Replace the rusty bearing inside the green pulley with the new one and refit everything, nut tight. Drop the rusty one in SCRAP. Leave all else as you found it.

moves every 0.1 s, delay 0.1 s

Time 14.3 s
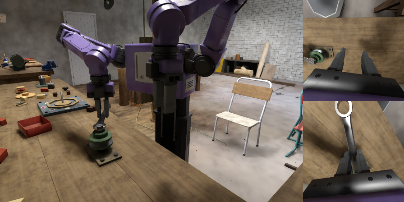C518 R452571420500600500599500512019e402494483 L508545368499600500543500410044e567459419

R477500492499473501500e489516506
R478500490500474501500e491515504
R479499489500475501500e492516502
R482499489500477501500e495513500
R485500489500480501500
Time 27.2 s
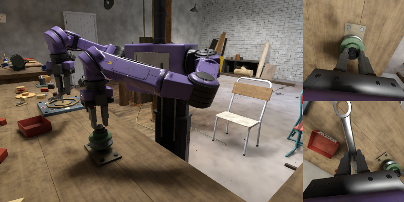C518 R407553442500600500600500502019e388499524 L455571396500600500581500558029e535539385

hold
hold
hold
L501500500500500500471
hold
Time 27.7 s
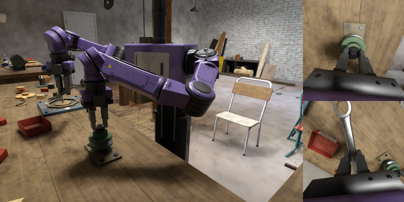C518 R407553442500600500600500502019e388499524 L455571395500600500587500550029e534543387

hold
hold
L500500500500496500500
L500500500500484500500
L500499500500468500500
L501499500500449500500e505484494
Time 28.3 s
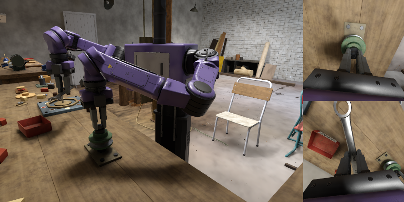C518 R407553442500600500600500502019e388499524 L455571395500600500586500552018e534542386

L501499500500435500500
L501499500500427500500e507477493
L501499500500424500500
L501499501500424500500e505475495
L501499501500424500500
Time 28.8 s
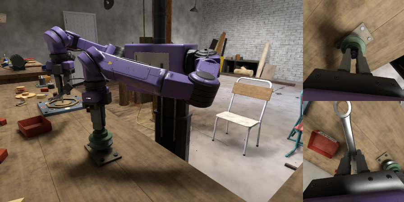C518 R407553442500600500600500502019e388499524 L455571395500600500522500598018e537534384

L501499501500424500500e504476497
L501499501500423500500
L501499501500423500500e502476499
L501499501500423500500
L501500501500423500500e500475501
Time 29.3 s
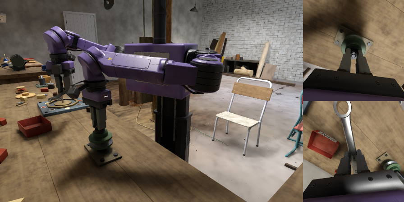C518 R407553442500600500600500502019e388499524 L455571395500600500416500553018e538523382

L500500501500423500500e499476502
L500500501500423500500
L500500501500424500500e500477503
L500500501501424500500
L500500501501424500500e499476505
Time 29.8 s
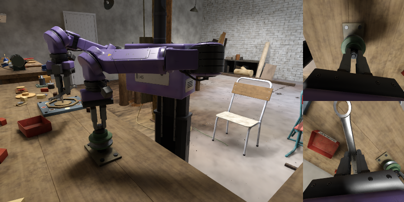C518 R408553442500600500600500502019e388499524 L455571395500600499415500448018e538512383

L500500501500423500500e499476506
L500500501500423500500
L500500501500423500500e497474509
L500500501500423500500
L500500501500423500500e496475511
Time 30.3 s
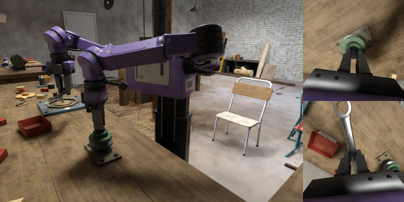C518 R408553442500600500600500502019e388499524 L455571395500600500509500400018e537502386

L500500501500424500500
L500500501500424500500e495476513
L500500500500424500500
L500500500500423500500e493475517
L500500500500426500500
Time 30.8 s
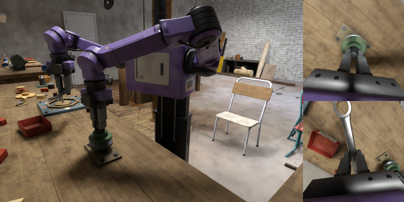C518 R407553442500600500600500502019e388499524 L455570395500600500593500464018e535491392

L500500500500436500500e493479517
L500500500500451500500
L500500500500471500500
hold
hold
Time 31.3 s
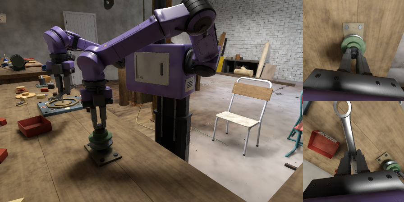C518 R407553442500600500600500502019e388499524 L455570395500600500589500547018e532482398

hold
hold
L500500500500500500511
hold
hold
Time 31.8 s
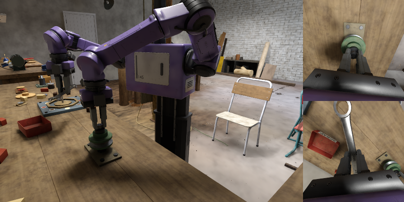C518 R407553442500600500600500502019e388499524 L455570395500600500587500550029e532482399

hold
L501500500500504500500
L501500500500516500500e504506494
L501500500500532500500
L500500500500551500500e508518484
L500499500500565500500
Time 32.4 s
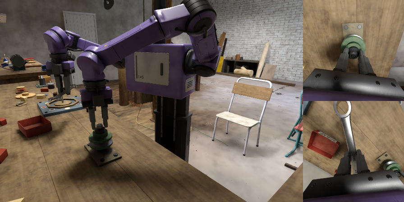C518 R407553442500600500600500502019e388499524 L455570395500600500591500541029e533484397

L500500500500572500500e509526481
L500500500500575500500
L500500500500576500500e508529483
L500500500500577500500
L501500500500576500500e506529486
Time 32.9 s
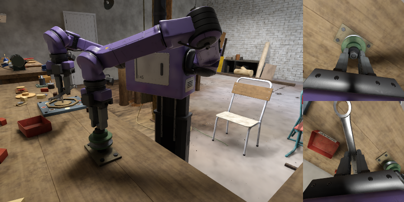C518 R407553442500600500600500502019e388499524 L455570395500600500586500449029e536494390

L501500500500576500500
L501500500500576500500e504527490
L500500500500577500500
L500500500500577500500e501526493
L500500500500577500500
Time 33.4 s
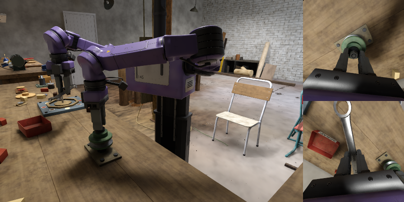C518 R407553442500600500600500502019e388499524 L455570395500600500481500402029e538505385

L500500500500576500500e500526495
L500500500500576500500
L500500500500576500500e499527497
L500500500500577500500
L501500500500577500500e500527498
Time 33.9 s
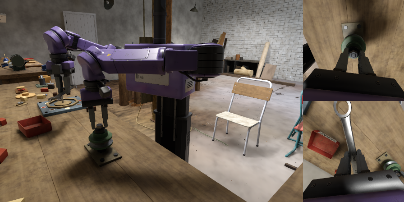C518 R407553442500600500600500502019e388499524 L455570395500600500404500473029e538515383

L501500500500577500500
L501500500500576500500e499526500
L500500500500576500500
L500500500500577500500e496528503
L500500500500577500500
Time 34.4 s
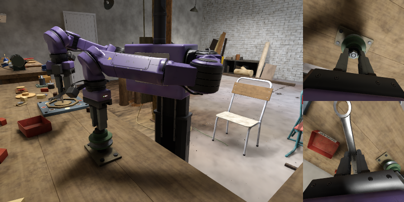C518 R407553442500600500600500502019e388499524 L455570395500600500434500575029e538526383

L500501500500577500500e495528505
L500501501500576500500
L500500501500576500500e495525506
L500499500500573500500
L500500500500563500500e495522507
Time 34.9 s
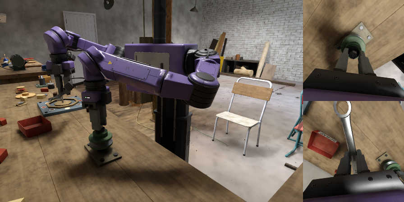C518 R407553442500600500600500502019e388499524 L455570395500600500538500593029e536536385

L501500500500549500500
L501501500500530500500
hold
hold
hold
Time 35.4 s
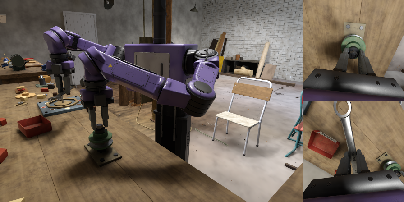C518 R407553442500600500600500502019e388499524 L455570395500600500586500551029e534543387

hold
L500499500500500500471
hold
hold
hold
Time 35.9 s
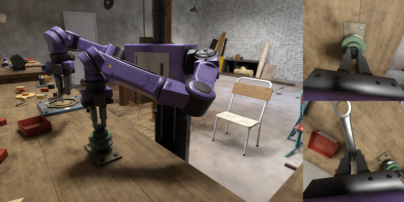C518 R407553442500600500600500502019e388499524 L455571395500600500587500550018e534543387

L500499500500496500500
L500499500500483500500
L500499500500467500500e503489496
L500499500500449500500
L500499500500436500500e505480494
L501499501500428500500
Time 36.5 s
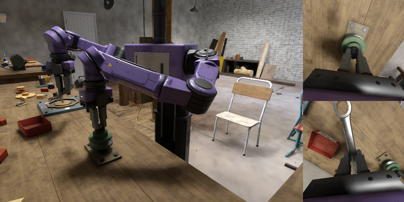C518 R408553442500600500600500502019e388499524 L455571395500600500567500574018e535540386

L501499501500424500500e506476494
L501499501500423500500
L501499501500423500500e504476496
L501499501500424500500
L501499501500424500500e502477498
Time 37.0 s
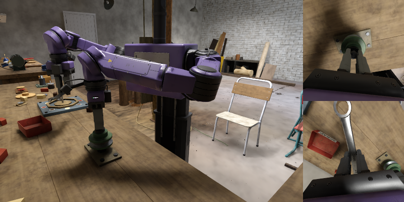C518 R407553442500600500600500502019e388499524 L455570395500600500466500594018e537529383

L500499501500424500500
L500499501500423500500e501476500
L500499501500423500500
L500499501500423500500e500474502
L500499501500423500500
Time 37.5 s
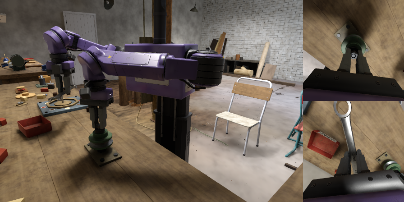C518 R408553442500600500600500502019e388499524 L455570395500600500401500512018e538519383

L500499501500424500500e501477503
L500499501500424500500
L500499501500423500500e499476505
L500499501500423500500
L500499501500423500500e498476507
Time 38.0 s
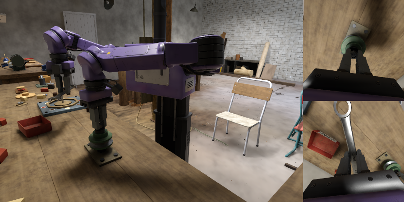C518 R408553442500600500600500502019e388499524 L455570395500600500436500423018e538508384

L500499501500424500500
L500499501500423500500e497475510
L500499501500423500500
L500499501500423500500e496474513
L500500501500424500500
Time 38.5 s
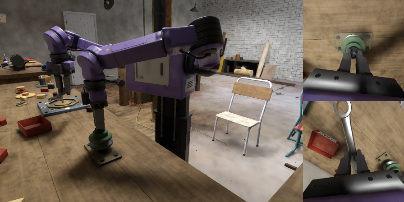C518 R408553442500600500600500502019e388499524 L455570395500600500542500409018e537497388

L500500501500424500500e494475515
L500500501500423500500
L500500500500427500500e492476518
L500500500500437500500
L500500500500451500500e495485513
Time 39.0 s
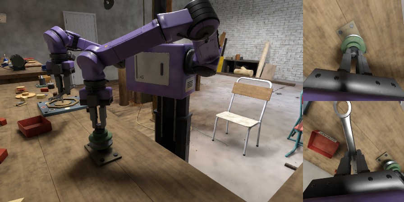C518 R408553442500600500600500502019e388499524 L455570395500600500600500507018e534486395

L500500500499470500500
hold
hold
hold
hold
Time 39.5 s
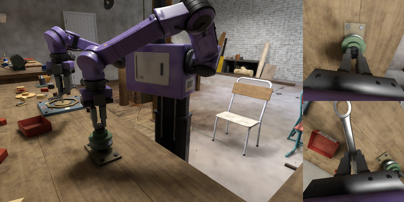C518 R407553442500600500600500502019e388499524 L455570395500600500587500550018e532482399

L501486499500504500500
L503475496500510500500
L510476487500528500500e520503489
L519489477501546500500e527516478
L524506469501560500500e530529470
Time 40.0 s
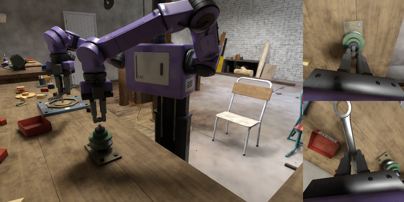C518 R407553442500600500600500502019e388499524 L457564393500600499594500533018e535481398

L525517466500566500500e530534471
L524525467500568500500e527538473
L523528470499569500500e525538477
L522531473499569500500e523540480
L521533474499569500500e521540483
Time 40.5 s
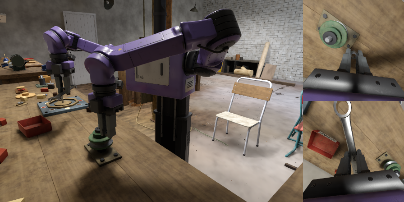C518 R407553442500600500600500502019e388499524 L467572379500600500581500442018e547494386

L519536475500569500500e518541486
L517538478500568500500e515540489
L513540483499563500500e510537492
L509538488499554500500e507530495
L505532494499537500500e502523497
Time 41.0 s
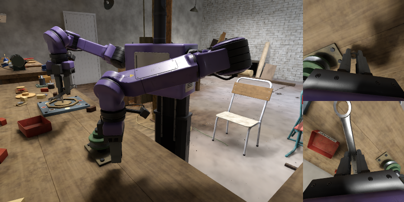C518 R407553442500600500600500502019e388499524 L473586371500600501506501400018e554511381

L503525497500520500500
L501515499
hold
hold
hold
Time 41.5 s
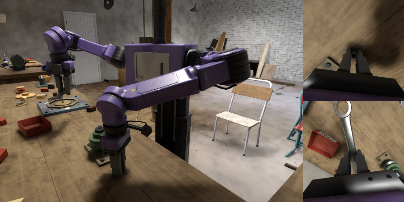C518 R407553442500600500600500502019e388499524 L474595369500600500474500404018e555518380

L500500501500500500540
L500500501500500500540
L500501500500500500529
hold
L500498500
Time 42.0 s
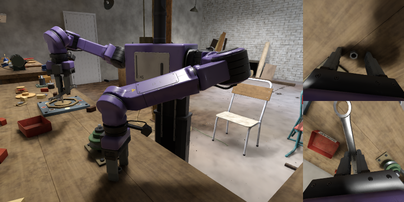C518 R407553442500600500600500502019e388499524 L474595369500600500473500404064e555518380

L500488500
L500475500
L498459503e504482502
L495449508e502478503
L488445517e495473505
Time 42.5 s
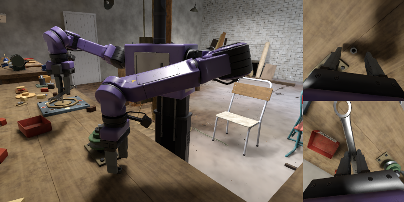C518 R407553442500600500600500502019e388499524 L474587369500600500474500404064e555514380

L483446524e488472506
L477451531e481472508
L472457537e476475509
L468466542e470478511
L467477545500500500500e467484511
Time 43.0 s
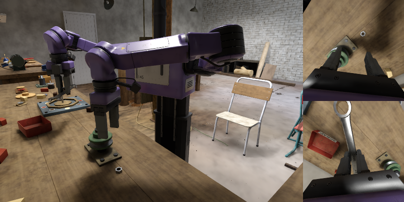C518 R407553442500600500600500502019e388499524 L466566381500600500474500404064e550503383

L471497540
L477517532
L486533519
L494540509
L498536503e495518496
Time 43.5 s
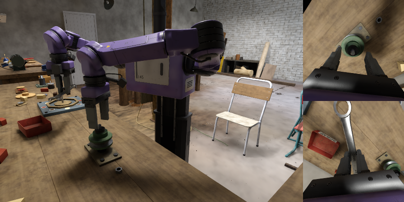C518 R407553442500600500600500502019e388499524 L456567394500600500474500404064e538501386

L500527501e498516496
hold
L501507500
hold
hold
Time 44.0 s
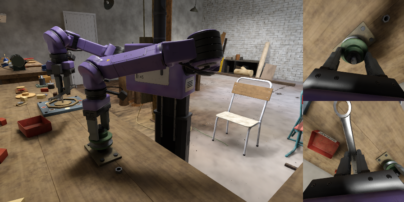C518 R407553442500600500600500502019e388499524 L455578395500600500474500404064e537506385

hold
L500499500500500500460
L500499500500500500460
L500499500500500500460
L500499500500500500490
L500497500500500500490
L500487500500500500490
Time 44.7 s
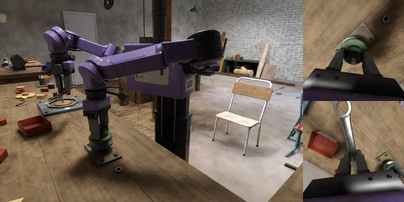C518 R407553442500600500600500502019e388499524 L455578395500600500473500404049e537506385

L500474500
L500460501
L500453501e504478506
L500448501e504478507
L503449501e506478507
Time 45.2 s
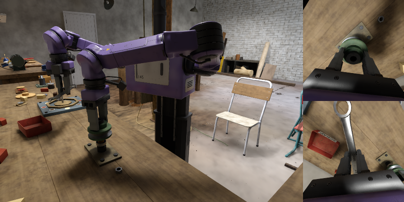C518 R407553442500600500600500502019e388499524 L455567395500600500474500404049e538500386

L516457502e517479504
L530470505e530484499
L544492507e542494494
L551513507e547505491
L552532507
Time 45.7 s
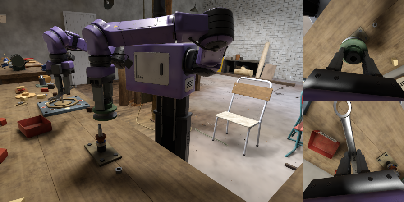C518 R407553442500600500600500502019e388499524 L463552396500600500474500404049e547493387

L547543506
L539551506
L531555506e523527492
L522554505e514529492
L514551503
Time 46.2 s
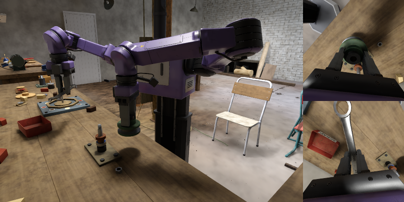C518 R407553442500600500600500502019e388499524 L481570398500600500474500404049e563501383

L507540502
L503528501
L501514501
hold
hold
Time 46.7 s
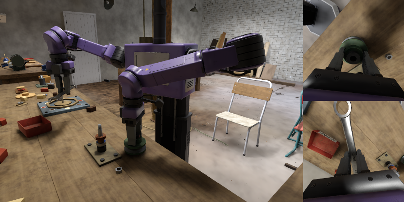C518 R407553442500600500600500502019e388499524 L485586399500600500473500404049e564509381

hold
L500500501500500500517
hold
hold
hold
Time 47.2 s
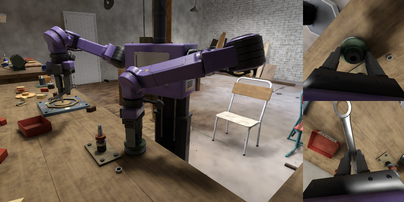C518 R407553442500600500600500502019e388499524 L485586399500600500473500404066e563509381

L501498500
L501487500
L500474500500501500500
L496462499500508500500e502485504
L490456499500518500500e497487503
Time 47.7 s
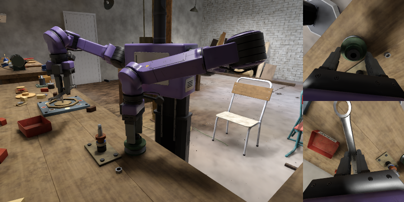C518 R407553442500600500600500502019e388499524 L485581399500600500473500404066e564507381

L476456497500533500500e482490502
R500499500 L462458495500546500500e468494501
L450465493500555500500e455500501
L444473493500558500500e448507502
L444488493500557500500e447515503
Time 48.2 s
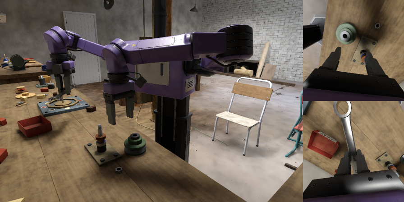C518 R408553442500600500600500502019e388499524 L471564397500600500426500433066e556503382

L449503494500551501500e451522504
L465523495500536501500e466527502
L482538497499520501500e483529499
L495547499e495529497
L500547500e499527497
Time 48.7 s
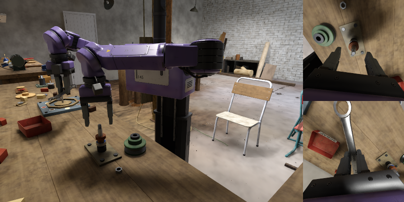C518 R407553442500600500600500502019e388499524 L455568395501600500401501483066e538512383

L501539500
L500528500
L500516500
L500508500
hold
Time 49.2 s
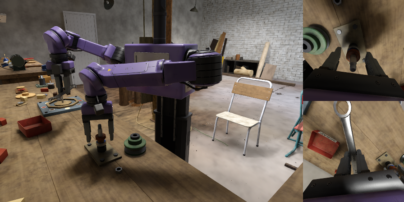C518 R407553442500600500600500502019e388499524 L455583395500600500401500485066e538520383

hold
hold
hold
L500499500500500500460
L500499500500500500460
L501499500500500500460
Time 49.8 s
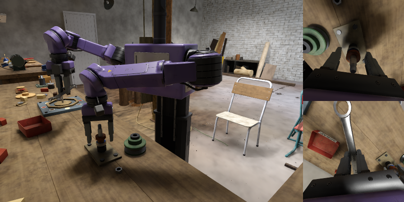C518 R407553442500600500600500502019e388499524 L455583395500600500401500485049e538520383

L500500500500500500490
L500498500500490500490
L500494500500472500490e499490501
L500490500500456500500e501485501
L500486501500446501500e500479502
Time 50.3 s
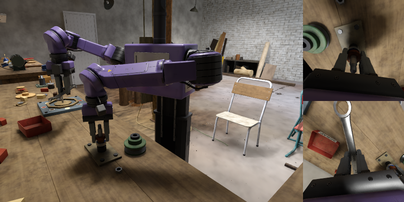C518 R407553442500600500600500502019e388499524 L455583395500600500403500474034e538519383

L500483501500443501500e499475503
L500481501500442501500e499473504
L500480501500442500500e499472505
L500479501499442500500e498473506
L500480501499442500500
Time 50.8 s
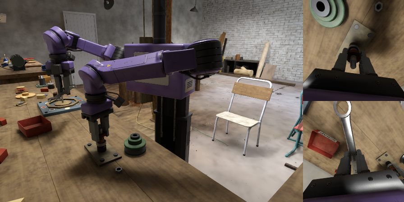C518 R407553442500600500600500502019e388499524 L455580395500600500451500413034e537511384

L500474501499443500500
L500475501500443501500e499471509
L500476501500442501500e499473509
L501481501500452501500e499481507
L501487501500470500500e499486506
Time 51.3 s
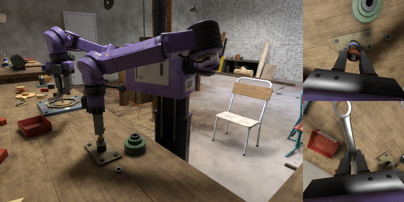C518 R407553442500600500600500502019e388499524 L455573395500600500532500405034e537500387

Le498495503
L501504499
L500504499500499500500
hold
hold
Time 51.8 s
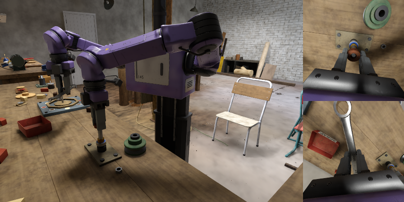C518 R407553442500600500600500502019e388499524 L455570395500600500556500417033e537496388

L501488501
L501476499
L502463495500502500500
L505460492500504500500
L506462490500504500500
